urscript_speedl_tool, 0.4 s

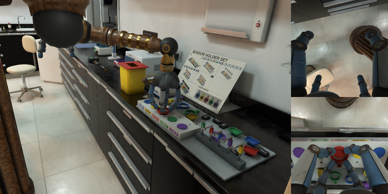R 103 432 911, 0 100 0, 26 0 97, 43, tips 0 -30 178, 33 0 179, 0 32 178, -33 -1 178. L -486 242 1184, 0 100 0, 90 0 -45, 195, tips 0 110 179, 110 0 179, 0 -110 179, -110 0 179. Base. Camera 506, 1 39 92, 100 -4 0

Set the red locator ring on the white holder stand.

speedl(in_tool([0.000, 0.000, 0.020, 0.00, 0.00, 0.00]), a=5) # right
rq_move(218) # right
set_thumb([0.000, -0.010, 0.003]) # right
set_index([0.013, -0.002, 0.006]) # right
set_middle([0.000, 0.011, 0.006]) # right
set_ring([-0.013, -0.002, 0.006]) # right
speedl(in_tool([0.000, 0.000, 0.000, 0.00, 0.00, 0.00]), a=5) # left
rq_move(0) # left
set_thumb([0.000, 0.000, 0.000]) # left
set_index([0.000, 0.000, 0.000]) # left
set_middle([0.000, 0.000, 0.000]) # left
set_ring([0.000, 0.000, 0.000]) # left
set_base([0.000, 0.000, 0.000])
